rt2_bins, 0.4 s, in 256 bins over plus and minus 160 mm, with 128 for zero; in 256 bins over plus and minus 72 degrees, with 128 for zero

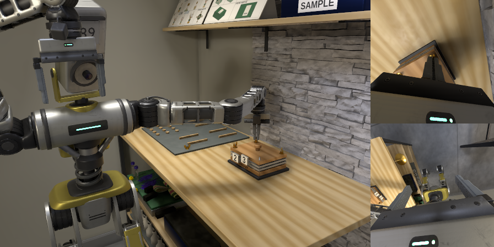R 337 -52 452, 0 0 -100, 0 -100 0, 110. L 37 743 101, 0 0 -100, 69 73 0, 3. Base. Camera 1023 -130 571, -85 44 -29, 47 88 -4

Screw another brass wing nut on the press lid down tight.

0 128 128 128 128 128 128 0 128 128 128 128 128 128 195 128 128 128
